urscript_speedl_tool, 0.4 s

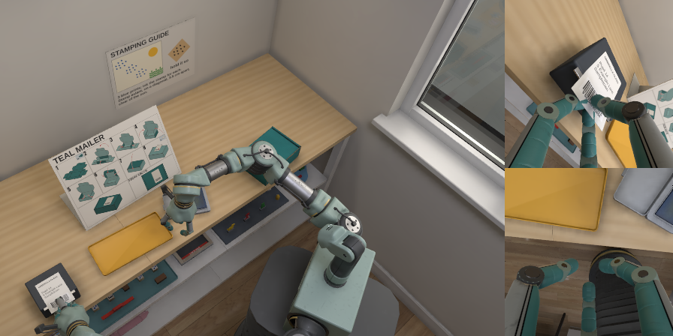R -97 1368 771, -12 99 -3, 96 12 25, 31, tips 0 -24 147, 20 12 147, -20 12 147. L -423 1432 512, -53 56 64, -36 -83 43, 6, tips 0 12 147, 8 -5 147, -9 -6 147. Base. Camera 2360, 9 79 60, 99 -11 0

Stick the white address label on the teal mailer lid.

speedl(in_tool([0.000, 0.000, 0.000, 0.00, 0.00, 0.00]), a=5) # right
rq_move(198) # right
set_thumb([0.000, 0.000, 0.000]) # right
set_index([0.000, 0.000, 0.000]) # right
set_middle([0.000, 0.000, 0.000]) # right
speedl(in_tool([0.000, 0.000, 0.000, 0.00, 0.00, 0.00]), a=5) # left
rq_move(255) # left
set_thumb([0.000, -0.013, -0.008]) # left
set_index([-0.017, 0.010, -0.012]) # left
set_middle([0.020, 0.012, -0.012]) # left
set_base([0.000, 0.000, 0.000])
